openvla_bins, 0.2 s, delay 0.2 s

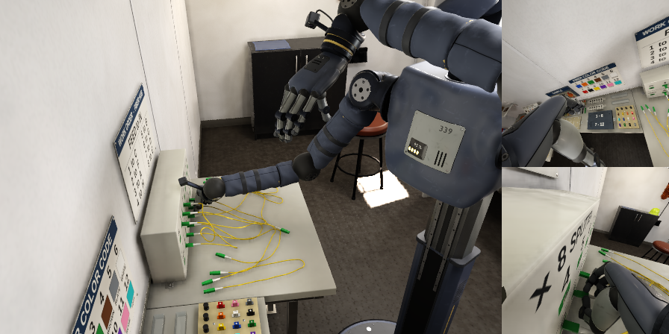R -207 153 1371, -39 76 52, -1 -57 82, 0, tips 15 36 106, 19 55 109, 6 45 63, -10 43 56, -22 42 51. L 104 -85 723, 5 85 53, 84 -32 44, 96, tips 15 12 123, 21 -106 124, 4 -106 125, -13 -107 122, -28 -104 102. Base. Camera 1787, -5 -85 -53

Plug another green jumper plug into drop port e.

130 128 129 128 128 128 0 125 119 134 126 137 135 128 128 128 128 128 128 128 128 128 128 128 128 128 128 128 255 128 128 128 128 128 128 128 128 128 128 128 128 128 128 128 128 128 128
